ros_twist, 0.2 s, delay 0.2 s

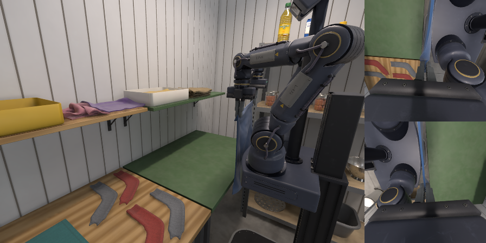R 195 -99 439, 0 0 -100, 100 0 0, 3. L 195 140 409, 1 0 -100, -100 0 -1, 5. Base. Camera -36 909 585, 55 -79 -27, -82 -58 1

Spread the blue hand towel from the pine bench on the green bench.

right_twist: {linear: {x: 0.001, y: 0.001, z: -0.006}, angular: {x: 0.00, y: 0.00, z: 0.00}}
right_gripper: {position: 0.003}
left_twist: {linear: {x: 0.001, y: -0.003, z: -0.007}, angular: {x: 0.00, y: 0.00, z: 0.00}}
left_gripper: {position: 0.000}
cmd_vel: {linear: {x: 0.000, y: 0.000}, angular: {z: 0.00}}
